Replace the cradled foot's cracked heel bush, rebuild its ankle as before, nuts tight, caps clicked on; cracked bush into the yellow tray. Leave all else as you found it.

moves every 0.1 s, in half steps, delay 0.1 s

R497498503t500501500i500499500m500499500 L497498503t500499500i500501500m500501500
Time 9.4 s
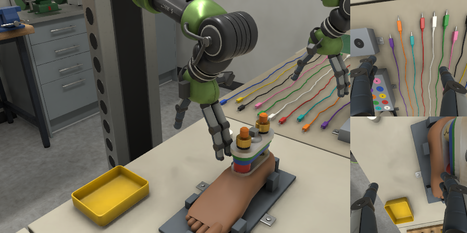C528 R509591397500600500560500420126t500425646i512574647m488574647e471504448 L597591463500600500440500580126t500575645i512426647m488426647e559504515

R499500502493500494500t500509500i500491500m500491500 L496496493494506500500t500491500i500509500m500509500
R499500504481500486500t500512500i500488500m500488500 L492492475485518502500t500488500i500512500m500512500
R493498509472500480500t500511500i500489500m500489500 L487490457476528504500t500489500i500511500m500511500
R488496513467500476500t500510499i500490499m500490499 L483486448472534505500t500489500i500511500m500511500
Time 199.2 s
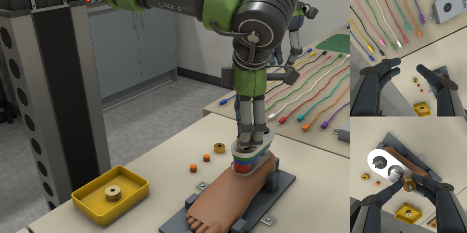C528 R530581379500600491504491400023t500479644i512518646m488520646e455501404 L566570448500600500528500404033t500525645i512476647m488475647e485524507

hold
Rt500500499
Rm500499499
hold
Rt500501500
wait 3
R495496502
hold
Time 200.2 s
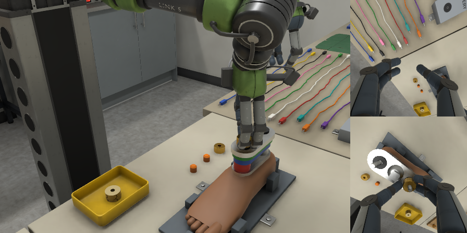C528 R529581379500600491504491400023t500479644i512518646m488520646e455501404 L565569448500600500528500404033t500525645i512476647m488475647e485524507

hold
Rm500498500
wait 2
R496482500504500500500 L480508490
R496468500509506500500 L463518476
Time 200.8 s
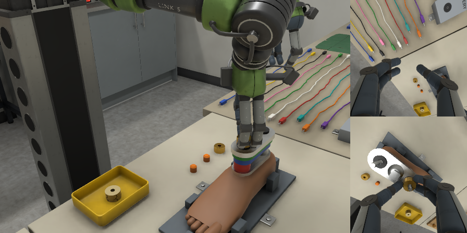C528 R529581379500600491504491400023t500479644i512518646m488520646e454501404 L565570448500600500528500404033t500525645i512476647m488475647e485524507

R498468499509534500500 L435534460503500499500
R498480499504566500500 L419544447
R497492501503592499500t500499500i500503500m500502500 L404554437504500502500
R497494501501596498500t500498501m500503500 L399558435
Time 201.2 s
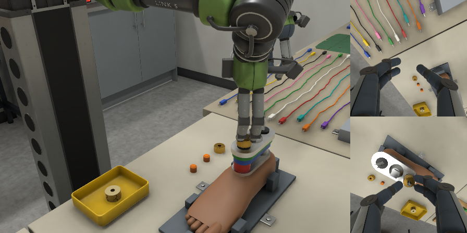C528 R529577379499600495482495402022t500480644i512519646m488519646e450505405 L555576442500600501528501404033t500525645i512476647m488475647e479524509

R499482502501570498500i500503501m500503501 L397562434504500502500
R496470498t500498502m500502501 L397566434
R479464489 L403566435502502501500
R452472475500504500500m500501500 L409566440502502501500
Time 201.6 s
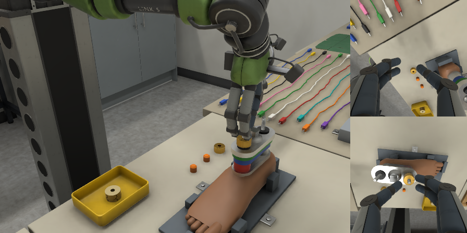C528 R529574379498600496447496416027t500477645i512522647m488522647e444509407 L538586430499600503528504404033t500525645i512476647m488475647e476525509

R422478460501502498500 L423562452
R398484445 L437554461
R382488437503500499500 L456544473500500500500
R376492435503498499500 L472532484
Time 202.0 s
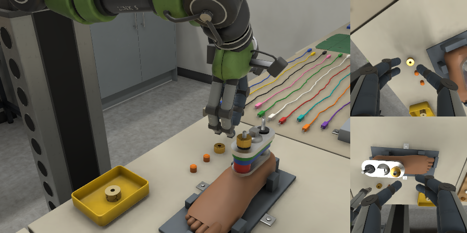C528 R516570372499600497446497416028t500477646i512522647m488522646e434515407 L526597422499600505527505404033t500525645i512476647m488475647e476525508

R374494434 L486520493
R376494435503500499500
R380496436
R384496441
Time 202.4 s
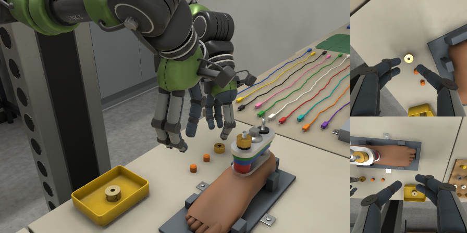C528 R495569360500600499446499416028t500477646i512522647m488523646e423518407 L523600420499600505527505404033t500525645i512476647m488475647e476525507

R398498448502500501500
R414498456
R438498468
R455498477500500500500
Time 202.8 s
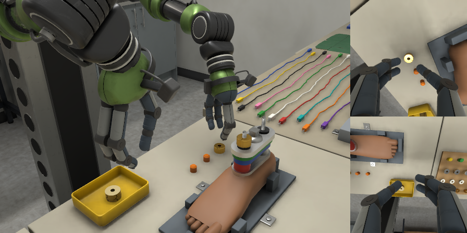C528 R479569352500600500446500416028t500477646i512522647m488523646e417519406 L523600420499600505527505404033t500525645i512476647m488475647e476525507

R474498489
R488498496
hold
hold
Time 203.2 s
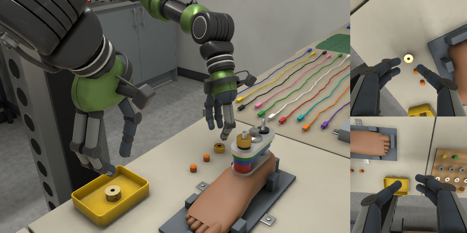C528 R474569349500600500446500416028t500477646i512522647m488523646e416520406 L523600420499600505527505404033t500525645i512476647m488475647e476525507

hold
hold
R501498503
R503500504 L501500503
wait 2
R499498502
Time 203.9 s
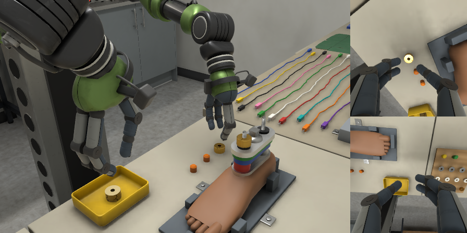C528 R475569349500600500446500416028t500477646i512522647m488523646e416520406 L524600420499600505527505404033t500525645i512476647m488475647e476525507

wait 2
L499522502
L499546502
L499556502
L499550502
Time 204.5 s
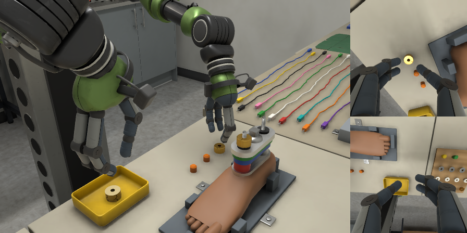C528 R475569349500600500446500416028t500477646i512522647m488523646e416520406 L524605420498600505527505404033t500525645i512476647m488475647e477524506

L498536504
L499524502
L499516502
L499510502
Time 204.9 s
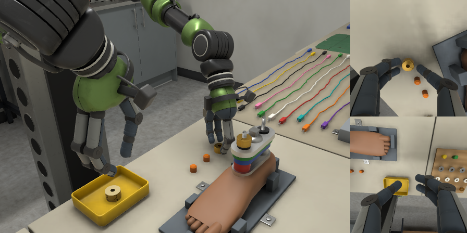C528 R475569349500600500446500416028t500477646i512522647m488523646e416520406 L524611420499600505527505404033t500525645i512476647m488475647e478524504

L499506502
hold
hold
Lt500496500i500504500m500505500
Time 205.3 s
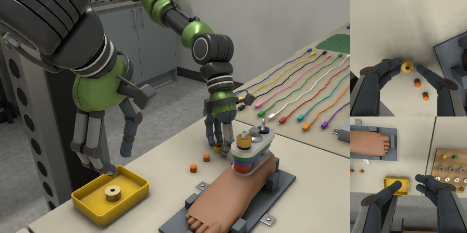C528 R475569349500600500446500416028t500477646i512522647m488523646e416520406 L524613420499600505527505404033t500525645i512476647m488475647e478524504

Lt500495500i500505500m500506500
Lt500495500i500505500
Lt500495500i500505500m500506500
Lt500495500i500505500m500505500
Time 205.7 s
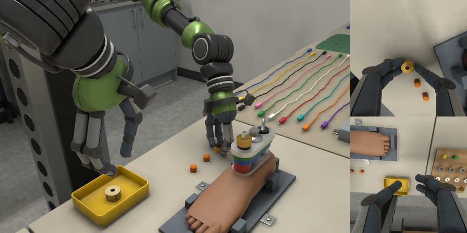C528 R475569349500600500446500416028t500477646i512522647m488523646e416520406 L524613420499600505527505404023t500520645i512480647m488481647e478524504

Lt500498499i500502499m500502499
Lt500495498i500504498m500504498
Lt500492496i500506497m500506497
Lt500492497
Lt500492497m500507498
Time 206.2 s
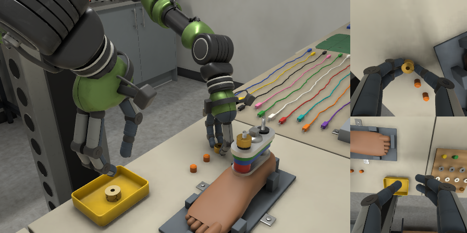C528 R475569349500600500446500416028t500477646i512522647m488523646e416520406 L524613420499600505527505404019t500518645i512482646m488482646e478524504

hold
hold
L499490502
L499480502
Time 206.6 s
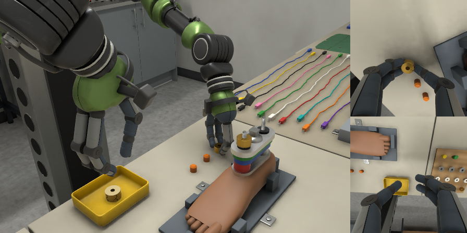C528 R475569349500600500446500416028t500477646i512522647m488523646e416520406 L524612420499600505527505404019t500518645i512482646m488482646e478524504

L498462504
L499446502
L500422500
L503402499
